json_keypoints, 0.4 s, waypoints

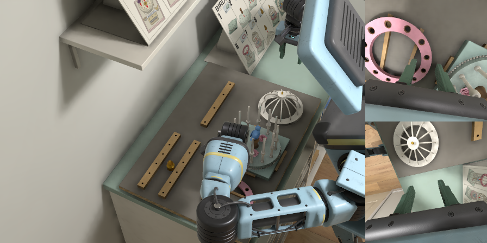R 416 -252 978, 0 0 -100, 100 1 0, 52. L 413 186 850, 0 0 -100, 17 -99 0, 42. Base. Camera 41 997 2196, 35 -53 -77, -87 -49 -6
{"right": {"points": [415.7, -252.2, 1098.1, 380.1, -252.2, 978.0, 451.7, -251.8, 978.2]}, "left": {"points": [413.7, 186.3, 970.0, 418.7, 155.8, 850.0, 408.1, 216.8, 850.1]}, "base": [0.0, 0.0, 0.000]}

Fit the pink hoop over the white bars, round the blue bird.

{"right": {"points": [415.6, -252.3, 1098.1, 380.0, -252.3, 978.1, 451.6, -251.9, 978.2]}, "left": {"points": [413.6, 186.4, 961.0, 418.7, 155.8, 841.1, 408.1, 216.9, 841.0]}}
